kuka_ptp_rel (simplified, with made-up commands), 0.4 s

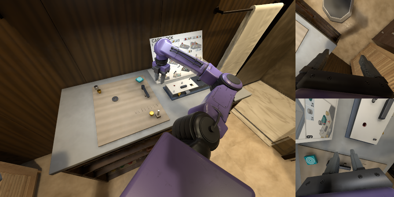R joints 117 103 75 106 -46 -129 -35, 367 -546 90, -1 0 -100, -100 10 1, 35. L joints 148 49 57 115 93 109 -161, 408 190 228, 0 0 -100, 0 100 0, 94. Torso joints 697. Base. Head -53 49. Camera 97 -62 549, 39 -52 -76, -80 -60 0

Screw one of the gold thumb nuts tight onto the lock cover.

R: PTP_REL {A1 -2.33, A2 -19.14, A3 -3.45, A4 -6.36, A5 -0.23, A6 11.30, A7 -4.60}
